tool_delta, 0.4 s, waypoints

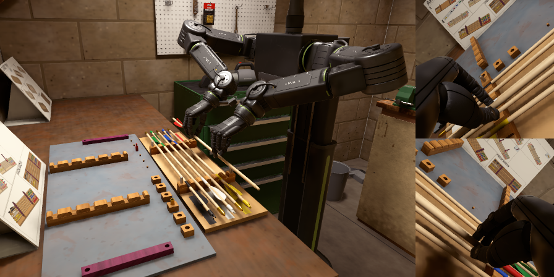R -44 347 936, -15 99 -8, -89 -17 -43, 5, tips 13 30 105, 20 47 106, 6 48 105, -8 34 53, -18 34 48. L 35 347 774, -15 98 -8, 89 17 43, 0, tips 13 -30 105, 13 -47 106, 6 -37 58, -8 -34 52, -18 -33 48. Base. Camera 445, 0 36 93, 100 -1 0

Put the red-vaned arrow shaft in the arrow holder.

R503501501500500500495t501505499i499497499m500499499r500500500l500500500 L497499502500500500501t501494499i501505498m500500500r500500501l500500500 B482457501
